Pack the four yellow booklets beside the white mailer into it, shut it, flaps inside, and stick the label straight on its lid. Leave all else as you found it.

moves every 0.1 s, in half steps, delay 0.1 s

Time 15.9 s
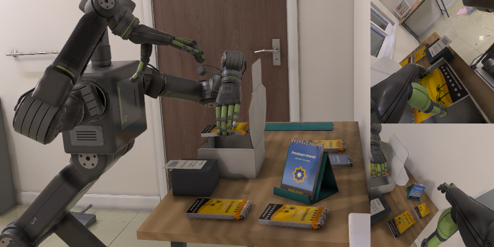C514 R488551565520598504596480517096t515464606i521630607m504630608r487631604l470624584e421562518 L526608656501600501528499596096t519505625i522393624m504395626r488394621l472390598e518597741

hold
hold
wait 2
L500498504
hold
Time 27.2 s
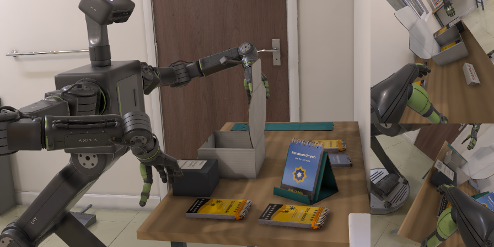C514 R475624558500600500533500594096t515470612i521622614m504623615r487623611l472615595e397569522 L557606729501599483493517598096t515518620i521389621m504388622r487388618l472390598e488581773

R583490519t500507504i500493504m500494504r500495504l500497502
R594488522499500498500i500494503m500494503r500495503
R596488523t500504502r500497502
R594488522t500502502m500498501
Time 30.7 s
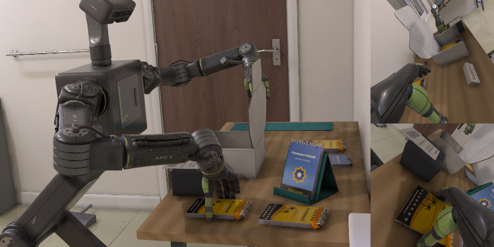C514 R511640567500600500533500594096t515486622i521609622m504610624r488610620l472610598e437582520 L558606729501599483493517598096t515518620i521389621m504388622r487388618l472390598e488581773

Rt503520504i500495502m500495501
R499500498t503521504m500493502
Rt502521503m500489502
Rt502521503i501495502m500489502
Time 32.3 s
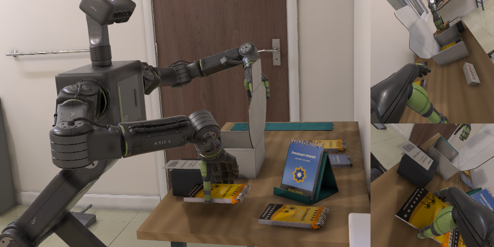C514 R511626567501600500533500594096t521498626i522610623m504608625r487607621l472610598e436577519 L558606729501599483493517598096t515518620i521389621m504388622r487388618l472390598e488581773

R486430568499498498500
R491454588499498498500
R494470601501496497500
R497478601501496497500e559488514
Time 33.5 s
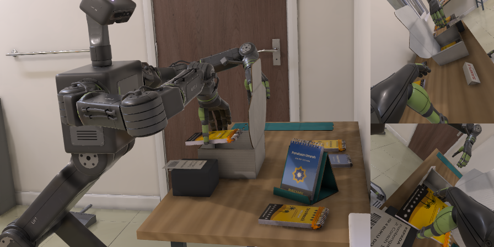C514 R515607627505600498528501596096t521498626i522610623m504608625r487607621l472610598e476567538 L558606729501599483493517598096t515518620i521389621m504388622r487388618l472390598e488581773

R537500594
R535500588
R525504567
R514510540e523498540
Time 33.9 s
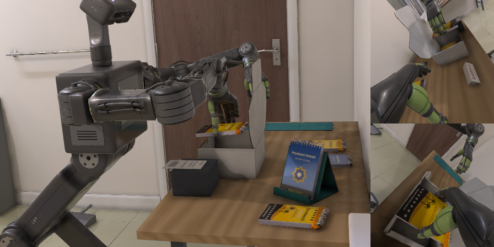C514 R524607650505600498528501596096t521498626i522610623m504608625r487607621l472610598e493566558 L558606729501599483493517598096t515518620i521389621m504388622r487388618l472390598e488581773

R506508518
hold
hold
hold
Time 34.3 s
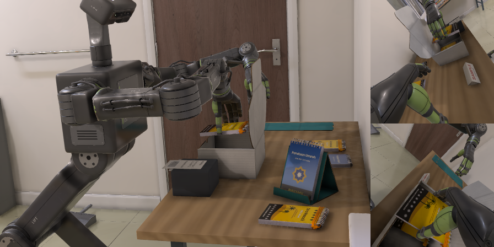C514 R526609654505600498528500596096t521498626i522610623m504608625r487607621l472610598e494566560 L558606729501599483493517598096t515518620i521389621m504388622r487388618l472390598e488581773

hold
hold
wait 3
R506500494500498500500
R514506492500496500500
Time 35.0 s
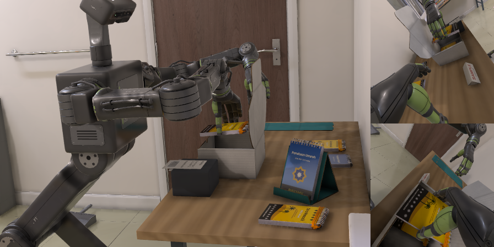C514 R526609654505600499528500596096t521498626i522610623m504608625r487607621l472610598e494566560 L558606729501599483493517598096t515518620i521389621m504388622r487388618l472390598e488581773

R517520490500494500500
R518534492499494498500
R512552493
R505564497
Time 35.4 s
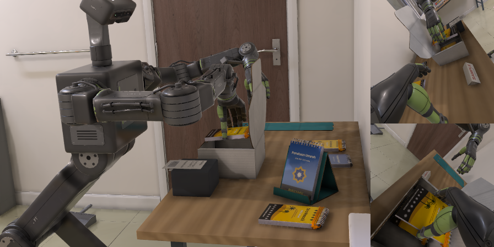C514 R530615652505600498524500597096t521498626i522610623m504608625r487607621l472610598e494572561 L558606729501599483493517598096t515518620i521389621m504388622r487388618l472390598e488581773

R499568498
R499564498502500499500e498532501
R502550496
R505534497
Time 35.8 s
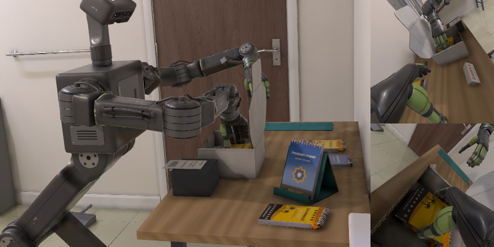C514 R530629652505600498524500597096t521498626i522610623m504608625r487607621l472610598e494578560 L558606729501599483493517598096t515518620i521389621m504388622r487388618l472390598e488581773

R503522498
R501510497
R499504498
hold
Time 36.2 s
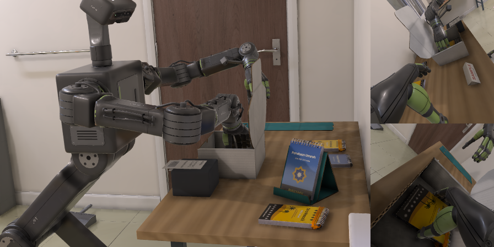C514 R531634652505600499524500597096t521498626i522610623m504608625r487607621l472610598e493581561 L558606729501599483493517598096t515518620i521389621m504388622r487388618l472390598e488581773

hold
Rt499516502i500496502m500492501r500500501
Rt500505501i500499501m500497501r500500501
Rt500499500i500501500m500501500r500501500l500501499
R499496498t500497500i500504498m500503498r500503498l500503498
R498476497t500496499i500507496m500505497r500504497l500505496
R496450498t497488495i500506495m500506495r500505497
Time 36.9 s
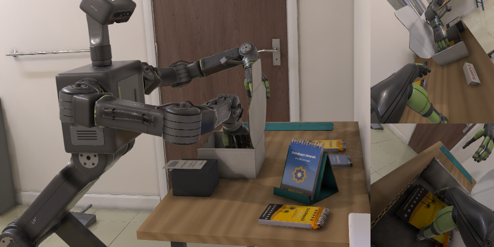C514 R532635652505600498524500597096t521495625i522611622m504609625r487609621l472611597e493581561 L558606729501599483493517598096t515518620i521389621m504388622r487388618l472390598e488581773

R496422500t496488495i500502498m500502498r500502499l500499501
R495406496t496492496i500497501m500499500l500496504
R489412477t497497498e493450483 Le500500500
R483428452t498499499i500497501e478460462
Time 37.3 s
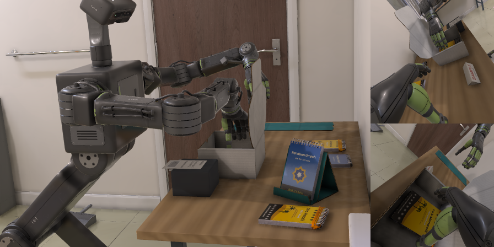C514 R531620652506600499524500597096t517484621i522614620m504613622r487613619l472612596e494574560 L558606729501599483493517598096t515518620i521389621m504388622r487388618l472390598e488581773

R475454425e462478443
R469480407t499499500
R467496399l499502499
R467500399
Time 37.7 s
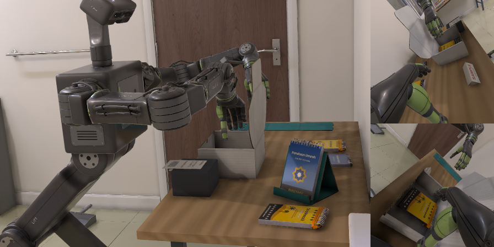C514 R527609637506600499524500597096t515483620i521611621m504612622r487613619l472609599e485569548 L558606729501599483493517598096t515518620i521389621m504388622r487388618l472390598e488581773

R468502401
R468504401l500499500e426506441
R471506399l500499500e424506449
R476506396e423508455
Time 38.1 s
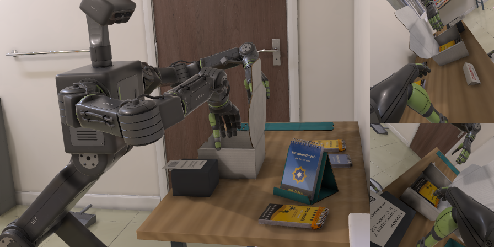C514 R520610615506600499524499597096t515482620i521611621m504612622r487613619l472610599e469572532 L558606729501599483493517598096t515518620i521389621m504388622r487388618l472390598e488581773

R485506398499502503500l500501500e430506464
R495506396
R511508399500502500500
R529508402500504500500
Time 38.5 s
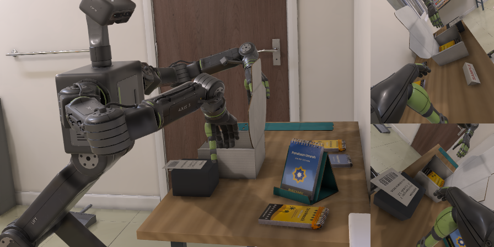C514 R517612589505600499525500597096t515482620i521611621m504612622r487613619l472610598e451574523 L558606729501599483493517598096t515518620i521389621m504388622r487388618l472390598e488581773

R550508411499504503500
R568506426499504503500
R578508436498506501500e549500520
R582510438498508501500e554496524 Le500500500
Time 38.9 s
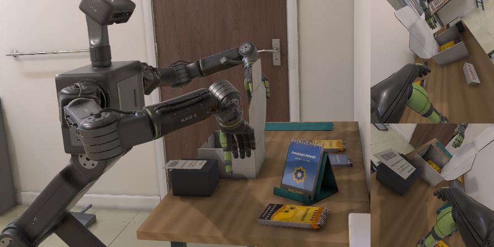C514 R529614571504600499528500596096t515482620i521611621m504612622r487613619l472610599e456576525 L558606729501599483493517598096t515518620i521389621m504388622r487388618l472390598e488581773

R581512437500508500500e561498529
R576516432501510502500e564504534
R569520427499514503500e556504537
R556528430499514503500e554504538
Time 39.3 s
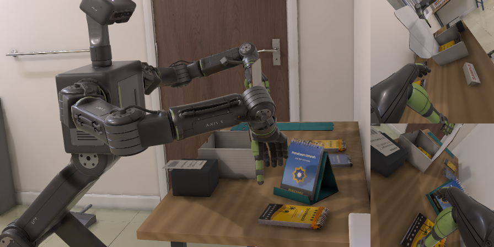C514 R545617559502600500533499594096t515482620i521611621m504612622r487613619l472610599e466576530 L558606729501599483493517598096t515518620i521389621m504388622r487388618l472390598e488581773

R537532448500510500500
R519532473500506500500
R506520490
R501506497
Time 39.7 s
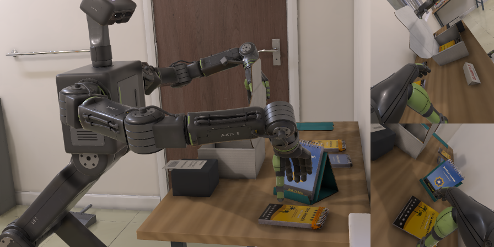C514 R554624548500600501540499591096t515482620i521611621m504612622r487613619l472610599e474578537 L558606729501599483493517598096t515518620i521389621m504388622r487388618l472390598e488581773

hold
hold
R499512498
R501530497500502500500
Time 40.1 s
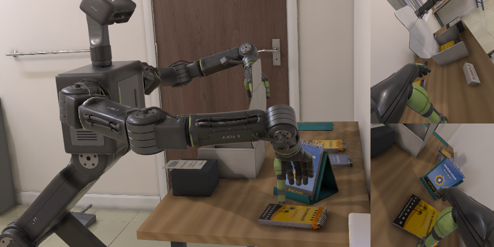C514 R554625548500600500541500591096t515482620i521611621m504612622r487613619l472610599e475578537 L558606729501599483493517598096t515518620i521389621m504388622r487388618l472390598e488581773

R503544498
R503550498
R502544499
R500532500499502498500
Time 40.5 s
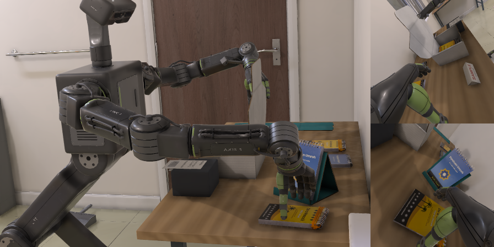C514 R555636547500600500541500591096t515482620i521611621m504612622r487613619l472610599e476582539 L558606729501599483493517598096t515518620i521389621m504388622r487388618l472390598e488581773

R497522499
R496514498500500500500
R497506499
hold
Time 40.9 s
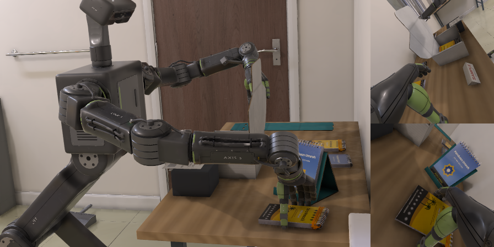C514 R555640547500600500542500591096t515482620i521611621m504612622r487613619l472610599e476585539 L558606729501599483493517598096t515518620i521389621m504388622r487388618l472390598e488581773

hold
hold
R497494499
R497492499
R499492498
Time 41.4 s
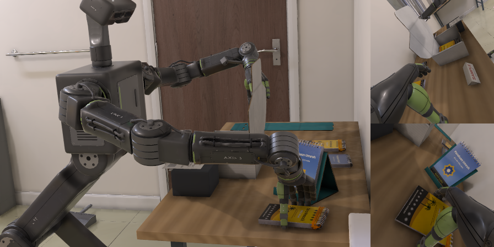C514 R555640548500600500542500591096t515482620i521611621m504612622r487613619l472610599e476585539 L558606729501599483493517598096t515518620i521389621m504388622r487388618l472390598e488581773

hold
R497498499
hold
Rt500503502i500496502m500494503r500494503
Rt501512505
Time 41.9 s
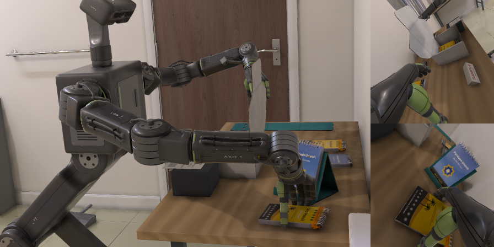C514 R555639547500600500542500591096t515482620i521611621m504612622r487612619l472610599e476585539 L558606729501599483493517598096t515518620i521389621m504388622r487388618l472390598e488581773

Rt502512503i500496502m500494502
Rt503521504i500496502
Rt503520503i500496502
Rt503524503i500496502m500498501
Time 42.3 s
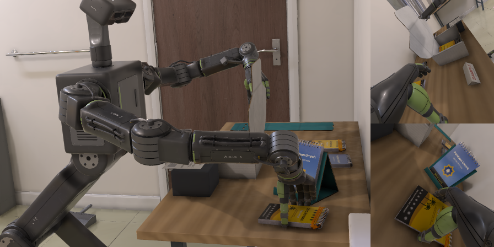C514 R555639547500600500542500591096t518496625i521608623m504607625r487607621l472610599e476585539 L558606729501599483493517598096t515518620i521389621m504388622r487388618l472390598e488581773

Rt502523502m501495502r501499500
Rt501524502i499495502m501491502
Rt500525501i499495502m501489502r501495501
Rt500524501i499495502r501493502
